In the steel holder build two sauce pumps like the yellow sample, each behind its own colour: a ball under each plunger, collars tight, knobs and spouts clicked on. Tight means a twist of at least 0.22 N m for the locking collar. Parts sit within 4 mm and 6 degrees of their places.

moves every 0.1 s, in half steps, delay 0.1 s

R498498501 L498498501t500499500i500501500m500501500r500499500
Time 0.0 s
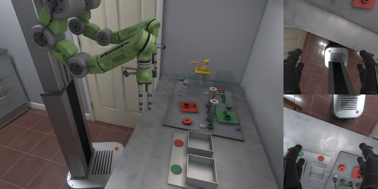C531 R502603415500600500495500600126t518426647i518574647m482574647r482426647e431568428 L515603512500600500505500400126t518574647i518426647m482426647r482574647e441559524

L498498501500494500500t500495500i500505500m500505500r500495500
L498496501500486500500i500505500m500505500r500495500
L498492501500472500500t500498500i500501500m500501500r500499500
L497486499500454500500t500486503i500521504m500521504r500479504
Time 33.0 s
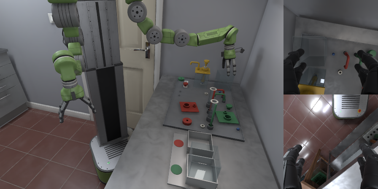C531 R425620410500600500589500546126t518426647i518574647m482574647r482426647e407585480 L651616528520598496484499401121t518568646i518431646m482432647r482568647e561561529

B479520501
B489512501
hold
hold
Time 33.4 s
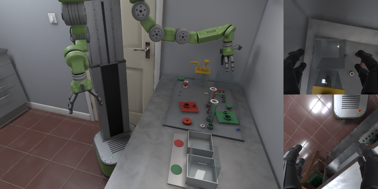C531 R429620423500600499588500547126t518426647i518574647m482574647r482426647e411586492 L655616542520598496484499401121t518568646i518431646m482432647r482568647e565561542

hold
hold
hold
hold
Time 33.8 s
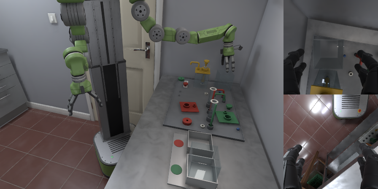C531 R429621421500600500588500547126t518426647i518574647m482574647r482426647e411585492 L655616540520598497484500401121t518568646i518431646m482432647r482568647e565561542

hold
hold
hold
L497506499t500496500i500503500m500502500r500498500
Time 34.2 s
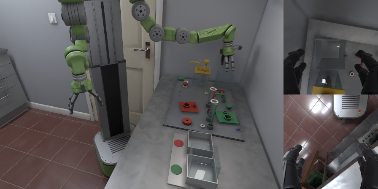C531 R429620423500600500588500547126t518426647i518574647m482574647r482426647e411585492 L655616541520598496484499401121t518568646i518431646m482432647r482568647e565561542

L498520501t500496501i500505501m500503501r500496501
L498538505500498500500t500489502i500515503m500514503r500486503
L499552503502496499500t500499500i500501500m500501500r500499500
L499558503t500494501i500511502m500511502r500489502
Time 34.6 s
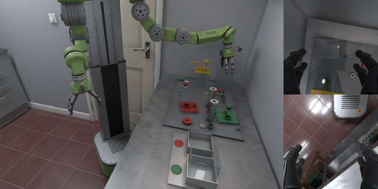C531 R429620422500600500588500547126t518426647i518574647m482574647r482426647e411585492 L655621541520598497485500401109t518563648i518438648m482437648r482563648e566562542

L497554499t500504499i500495498m500496498r500505498
L497540499499500498500m500496498
L496528500i500493498
L496512502
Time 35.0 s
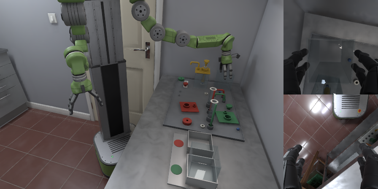C531 R429620423500600500588500547126t518426647i518574647m482574647r482426647e411585492 L655631541520598498486500401106t518562648i518440648m482440648r482560648e566566542

hold
hold
hold
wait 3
L497496503
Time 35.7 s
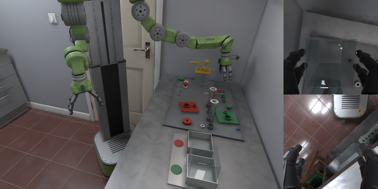C531 R429620423500600500588500547126t518426647i518574647m482574647r482426647e411585492 L655634541520598497486500401113t518564647i518435646m482436647r482564647e565566542

hold
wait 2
Lt500496500i500504500m500503500r500497500
Lt500490500i500509500m500508500r500491500
Lt500494500i500502500m500502500r500498500
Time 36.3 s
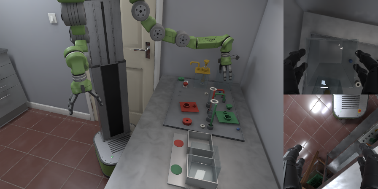C531 R429620423500600500588500547126t518426647i518574647m482574647r482426647e411585492 L655634542520598497486500401111t518563647i518436646m482437647r482564647e565566542

Lt500494501i500509502m500509502r500491502
Lt500488501i500521502m500520502r500480502
Lt500479500i500533500m500533500r500468500
Lt500479500i500532499m500531499r500469499
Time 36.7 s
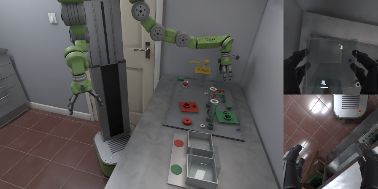C531 R429620423500600500588500547126t518426647i518574647m482574647r482426647e411585492 L655634541520598497486500401097t518556647i518443647m482443648r482557648e565566542

Li500531499
hold
L498490501
L497476499500496500500
L496450495500478500500
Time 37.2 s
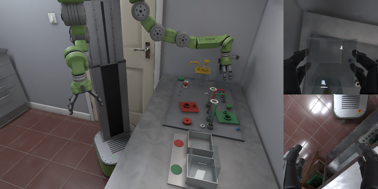C531 R429620423500600500588500547126t518426647i518574647m482574647r482426647e411585492 L655633542520598497486500401094t518555647i518445648m482445648r482555648e565566542

L492428488499458498500
L485408476499438498500
L478398461500426500500
L478402460500430500500
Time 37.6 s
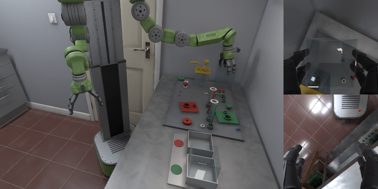C531 R429620423500600500588500547126t518426647i518574647m482574647r482426647e411585492 L654618538521598504519500402094t518555647i518445648m482445648r482555648e564565540

L481418462500440500500
L486444473501458502500
L491464484501474502500
L493480494500488500500
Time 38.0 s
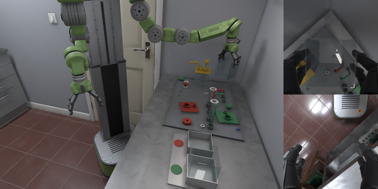C531 R429620422500600500588500547126t518426647i518574647m482574647r482426647e411585492 L651605532518598511552500415094t518555647i518445648m482445648r482555648e564560534

hold
hold
L496496502500500500500
B500500499
L498496501 B501500491
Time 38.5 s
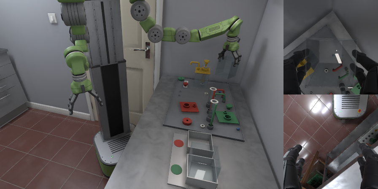C531 R429620423500600500588500547126t518426647i518574647m482574647r482426647e411585492 L650603532517598512557500418094t518555647i518445648m482445648r482555648e564559533

B503500477
B504501459
L496496495500500500500 B506501445
B507501435
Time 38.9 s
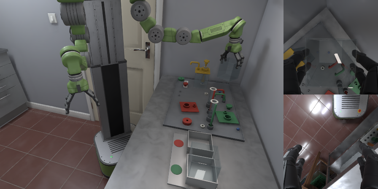C531 R423620423500600500591500541126t518426647i518574647m482574647r482426647e409585493 L650603519518598511552500415094t518555647i518445648m482445648r482555648e565558525

B508500429
B508500428
L495494504 B508500433
B507501442
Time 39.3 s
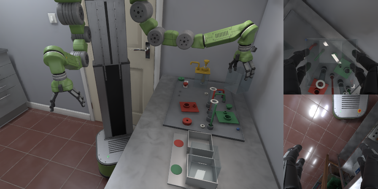C531 R403620426500600500597500523126t518426647i518574647m482574647r482426647e402585498 L644603475519598508534500406094t518555647i518445648m482445648r482555648e562558499

B505501456
R500498504 B503500471
B501500487
B501501488
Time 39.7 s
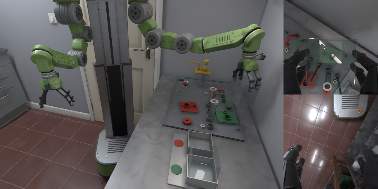C531 R389620431500600500600500509126t518426647i518574647m482574647r482426647e399585503 L635603447520598505521501402094t518555647i518445648m482445648r482555648e557558482

B502504476
B505506458
B507508444
B508509434
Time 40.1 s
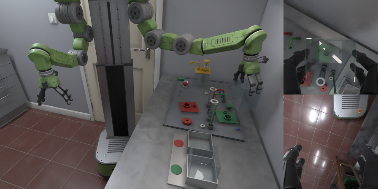C531 R384620435500600500600500503126t518426647i518574647m482574647r482426647e399585505 L631603435521598503515500401094t518555647i518445648m482445648r482555648e555558474

B509510429
B509509429
B508509433
B506507442
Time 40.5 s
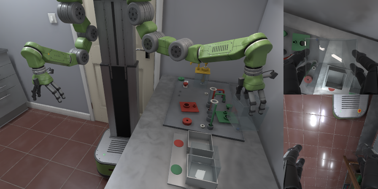C531 R371620445500600500599500483126t518426647i518574647m482574647r482426647e398585511 L612603396521598499495500400094t518555647i518445648m482445648r482555648e545558450

B505506455
B504504472
B502502488
hold
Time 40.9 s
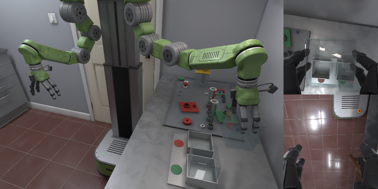C531 R363620454500600500596500470126t518426647i518574647m482574647r482426647e399585516 L596603375521598497482500402094t518555647i518445648m482445648r482555648e536558436

hold
hold
hold
hold
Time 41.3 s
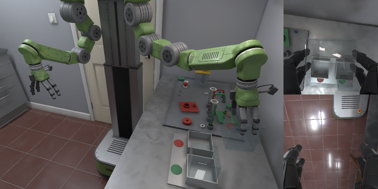C531 R362620455500600500595500469126t518426647i518574647m482574647r482426647e399585516 L595603373521598496481500402094t518555647i518445648m482445648r482555648e536558435

hold
hold
hold
hold
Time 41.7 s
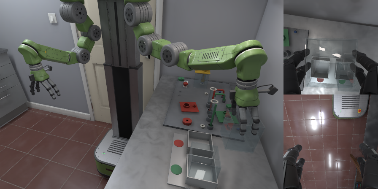C531 R362620454500600500595500469126t518426647i518574647m482574647r482426647e399585516 L595603373521598496481500402094t518555647i518445648m482445648r482555648e536558435

L496498515
L492504530
L485512550500502500500
L477516567
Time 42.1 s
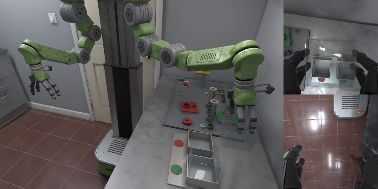C531 R362620454500600500595500469126t518426647i518574647m482574647r482426647e399585516 L594604376521598496481500402094t518555647i518445648m482445648r482555648e535560437

L459526584500504500500
L439532589500504500500
L420538580501504502500
L407536561503504501500
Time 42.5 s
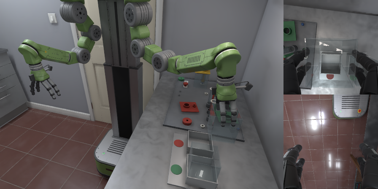C531 R362620455500600500595500469126t518426647i518574647m482574647r482426647e399585516 L585610393521598495478499402094t518555647i518445648m482445648r482555648e527572450

L408532539503504501500
L418524522
L441516509501502502500
L460510505
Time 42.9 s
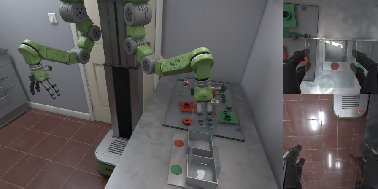C531 R362620455500600500595500469126t518426647i518574647m482574647r482426647e399585516 L568617400521598495476500403094t518555647i518445648m482445648r482555648e514580462

L481504502
hold
hold
hold
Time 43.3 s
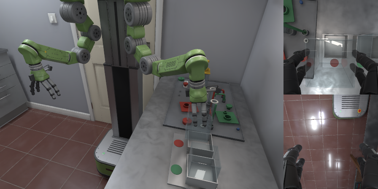C531 R362620455500600500595500469126t518426647i518574647m482574647r482426647e399585516 L564618400520598495476500403094t518555647i518445648m482445648r482555648e511582464

L506498489
L515502474
L518506468
L516510473
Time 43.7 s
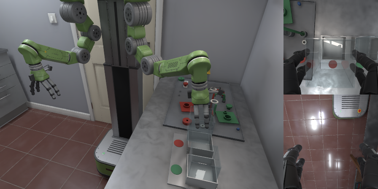C531 R362620455500600500595500469126t518426647i518574647m482574647r482426647e399585516 L566619396520598495476500403094t518555647i518445648m482445648r482555648e513581462

L511510484
L503510497
L499508503
L498508505
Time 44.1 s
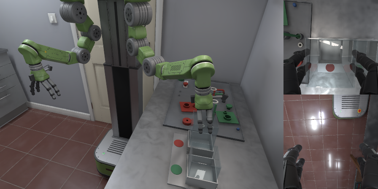C531 R362620454500600500595500469126t518426647i518574647m482574647r482426647e399585516 L568622393520598495476500403094t518555647i518445648m482445648r482555648e515581458

L497508503
L499508503
hold
hold
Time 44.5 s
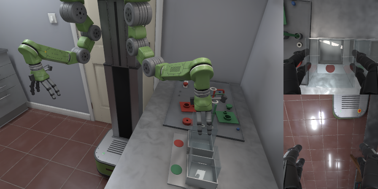C531 R362620455500600500595500469126t518426647i518574647m482574647r482426647e399585516 L568624393520598495476500403094t518555647i518445648m482445648r482555648e515582459

hold
hold
L499502503
L499508503
L499518503
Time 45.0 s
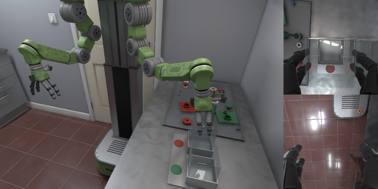C531 R362620455500600500595500469126t518426647i518574647m482574647r482426647e399585516 L568625393520598495476500403094t518555647i518445648m482445648r482555648e515583459

L498524501
L496530502
L499528503
L499522503
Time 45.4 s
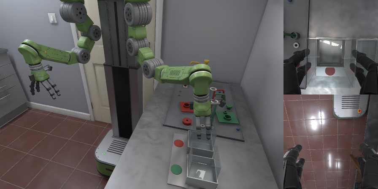C531 R362620455500600500595500469126t518426647i518574647m482574647r482426647e399585516 L568629393520598495476500403094t518555647i518445648m482445648r482555648e514585459

L499512503
hold
L497498503
hold
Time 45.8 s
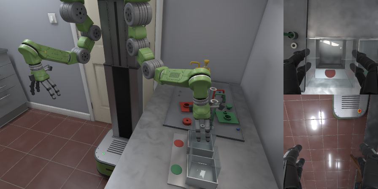C531 R362620455500600500595500469126t518426647i518574647m482574647r482426647e399585516 L568633393520598495476500403094t518555647i518445648m482445648r482555648e514586460

hold
L499498503t500484500i500523500m500523500r500477500
Lt500495501i500508501m500508501r500492501
Lt500501500i500499500m500499500r500501500
Lt500501500i500499500m500499500r500501500
Lt500501500i500499500m500499500r500502500
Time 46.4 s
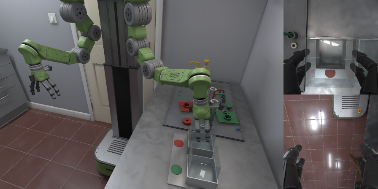C531 R362620455500600500595500469126t518426647i518574647m482574647r482426647e399585516 L568633393520598495476500403098t518557647i518443648m482443648r482557648e514586460

Lt500502500i500498500m500498500r500502500
Lt500507500i500494500m500494500r500506500
Lt500507500i500493500m500493500r500507500
Lt500505499i500495499m500495499r500504499
Lr500502499
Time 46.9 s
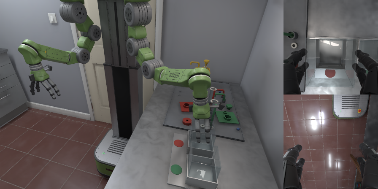C531 R362620455500600500595500469126t518426647i518574647m482574647r482426647e399585516 L568633393520598495476500403112t518564647i518437648m482437648r482564648e514586460

hold
L499490503
L499480503
L499464503
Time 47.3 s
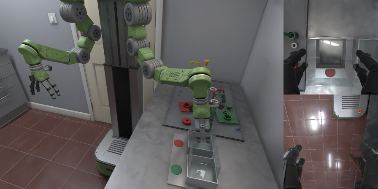C531 R362620455500600500595500469126t518426647i518574647m482574647r482426647e399585516 L568632393520598495476500403113t518565647i518436647m482436647r482564647e514586460

L499456503
L500460500
L500472500
L499484503
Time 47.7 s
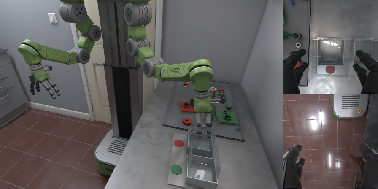C531 R362620455500600500595500469126t518426647i518574647m482574647r482426647e399585516 L568625393520598495476500403113t518565646i518436647m482435647r482564647e514583459

L499494503
hold
hold
L502486504500490500500t500495500i500502500m500502500r500498500
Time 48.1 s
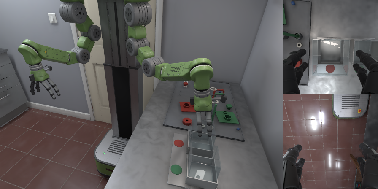C531 R362620455500600500595500469126t518426647i518574647m482574647r482426647e399585516 L568624393520598495476500403113t518565646i518436647m482435647r482564647e515583459

L509474505501478502500t500490500i500508500m500507500r500493500
L534470513500460504500t500488500i500511500m500511500r500489500
L564476522501442506500t500491500i500511500m500511500r500489500
L598490533501428506500t500495500i500511500m500511500r500489500
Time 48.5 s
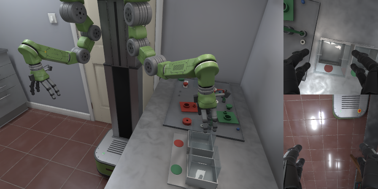C531 R362620455500600500595500469126t518426647i518574647m482574647r482426647e399585516 L573619395519598499496500400093t518554647i518444647m482444647r482556647e517580457

L617504542499422507500t500497500i500511500m500511500r500489500
L623510555496418506500t500496500i500512500m500511500r500489500
L619510565495414504500t500493500i500512500m500511500r500489500
L607510582494412505500t500492500i500512500m500511500r500489500
